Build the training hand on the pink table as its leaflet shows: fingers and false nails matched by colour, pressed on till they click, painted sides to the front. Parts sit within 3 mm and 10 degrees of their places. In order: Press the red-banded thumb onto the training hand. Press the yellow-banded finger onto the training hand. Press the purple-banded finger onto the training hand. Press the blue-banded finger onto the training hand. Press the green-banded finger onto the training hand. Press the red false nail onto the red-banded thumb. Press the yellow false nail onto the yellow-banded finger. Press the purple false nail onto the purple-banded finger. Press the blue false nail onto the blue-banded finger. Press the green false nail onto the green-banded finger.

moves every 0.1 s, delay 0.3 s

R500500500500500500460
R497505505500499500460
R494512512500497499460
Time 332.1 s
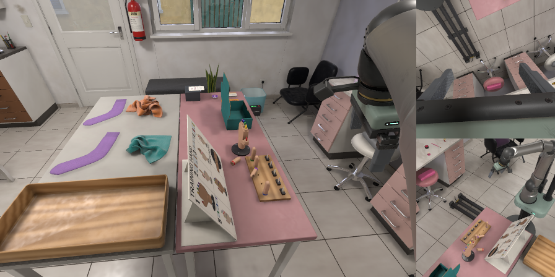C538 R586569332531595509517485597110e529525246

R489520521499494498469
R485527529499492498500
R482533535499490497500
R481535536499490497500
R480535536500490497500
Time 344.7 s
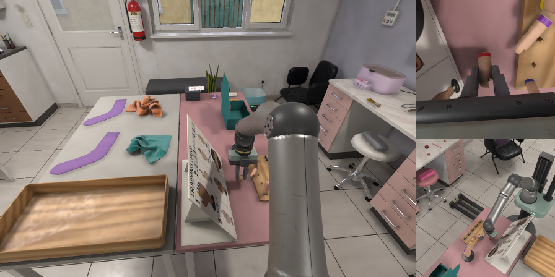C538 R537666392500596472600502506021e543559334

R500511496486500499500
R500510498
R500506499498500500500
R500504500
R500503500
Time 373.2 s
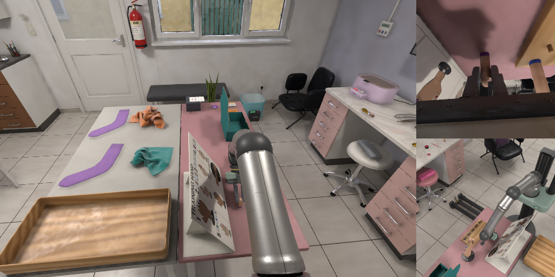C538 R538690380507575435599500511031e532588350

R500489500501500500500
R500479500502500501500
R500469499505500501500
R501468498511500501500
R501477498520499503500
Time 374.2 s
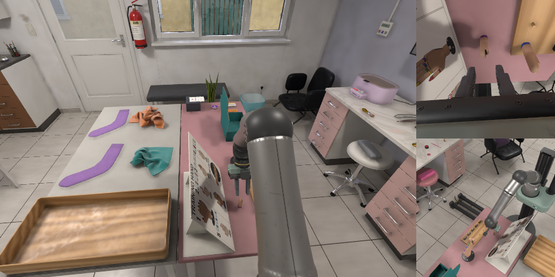C538 R538676379503594465599501513033e534561336

R500502499531498505500
R501502498531498504500
R501502498529499504500
R501504498524499503500
R501507500517499502500
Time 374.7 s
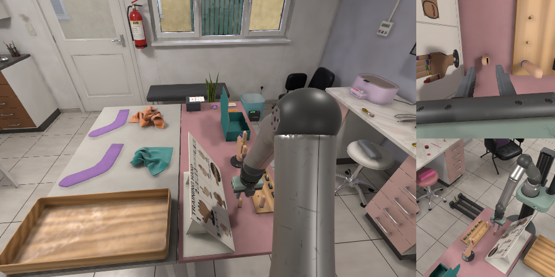C538 R538677378495597523599501517033e541543318

R499509500510500502500
hold
hold
hold
hold
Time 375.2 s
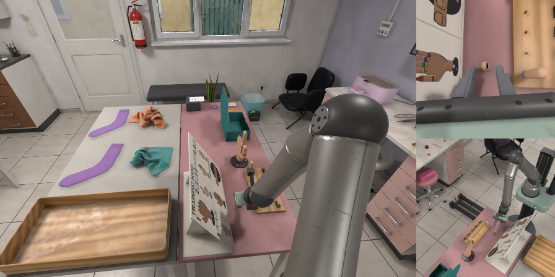C538 R538680377490584553598500518033e558545317

R499506503
R499512505
R499517507
R499517508
R498514508
R498510506
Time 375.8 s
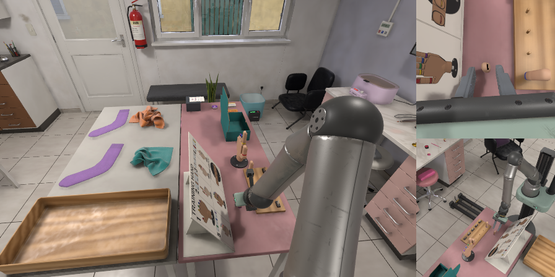C538 R538682378490584553598500518033e559548320

R499506503
R500502501
hold
R500500500500500500467
hold
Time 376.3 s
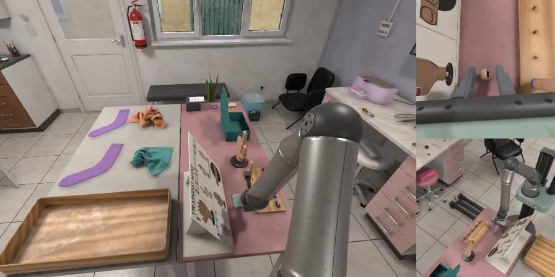C538 R538689381490584553598500518033e559554326

hold
hold
R500499500
R500491501
R500481505
R498476518
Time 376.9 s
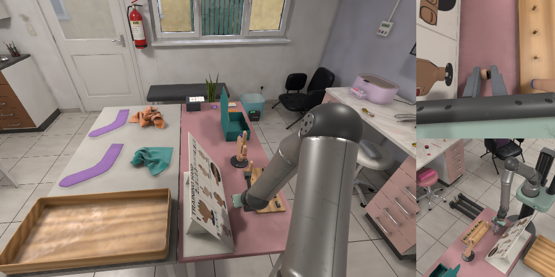C538 R538689382490584553598500518016e559554326

R496475532500501500500
R495475539
R496474542500501500500
R496473543501502500500
R495473543
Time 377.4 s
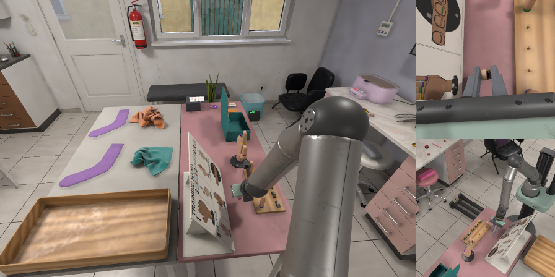C538 R537680389491584553598500517016e555548322

R495473542500501500500
R496474543500502500500
R495474543
R495473542
R496474542500501499500
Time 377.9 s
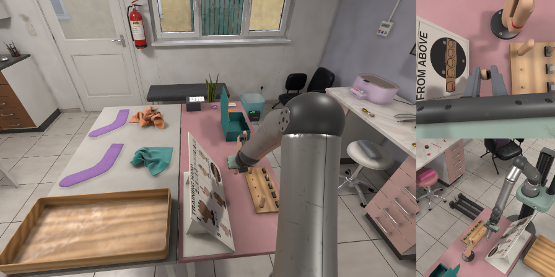C538 R534666411492584554599500515016e545547322

R496474543500502500500
R499477542501502500500
R505481540501502500500
R509486538
R513492534501501500500
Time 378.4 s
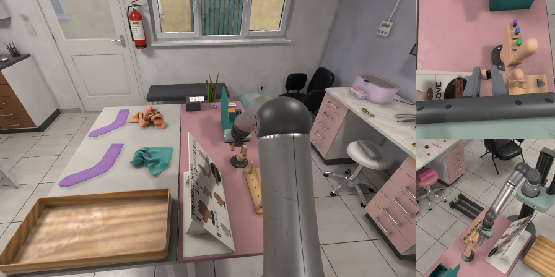C538 R531652434493584554599500513016e536553329

R514496525
R511498517500501500500
R506500508
hold
R500499500
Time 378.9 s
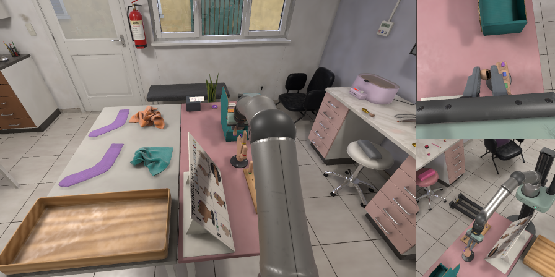C538 R536643456495584554599500510016e537565338

hold
R501500501
R504500504
R509499509
R514500511
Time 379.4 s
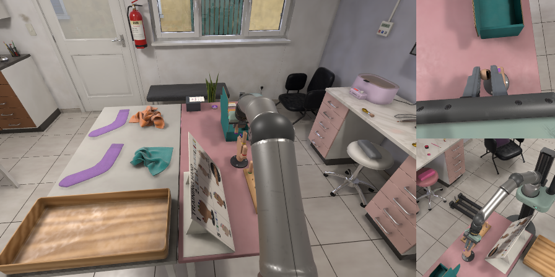C538 R538643458495584554600500509016e537567340

R515503509
R511505503
R505507497
R501504496
R500502499
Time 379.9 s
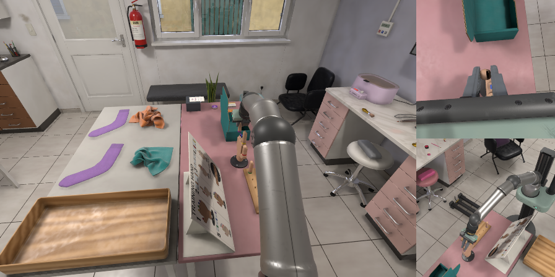C538 R543643462495584554600500509016e540572343

hold
hold
hold
hold
R500501500
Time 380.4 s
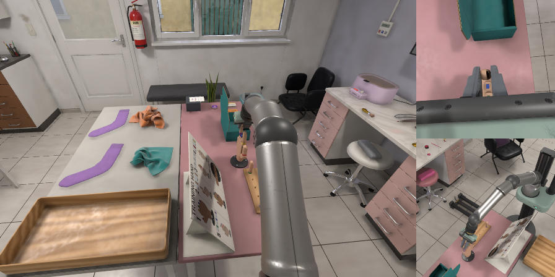C538 R544646462495584554600500509016e541572343

R500503500
R500506500
R500506500
R500505500
R500505500
R500506500
